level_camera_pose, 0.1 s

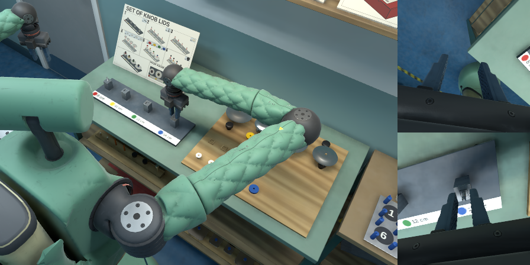R -59 1037 952, 0 100 0, 80 0 -60, 20. L -642 940 1172, 0 100 0, 99 0 -11, 48. Base. Camera 1124, 3 77 64, 100 -4 0
R485759488500600500580500440020 L339735543500600500599500489048 B500500500

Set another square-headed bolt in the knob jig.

R488754486500600500581500441020
